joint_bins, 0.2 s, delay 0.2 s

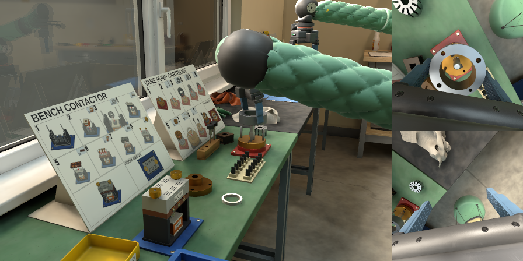R joints 117 48 -98 100 -70 98 -108, 756 -248 280, 0 1 -100, -32 -95 0, 110. L joints 114 43 -109 106 114 -78 -61, 736 144 131, -8 -15 -99, -87 49 0, 96. Torso joints 463. Camera 51 1210 474, 63 -71 -30, -75 -66 -1

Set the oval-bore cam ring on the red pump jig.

128 128 128 128 128 128 128 255 127 128 128 128 127 129 128 199 128
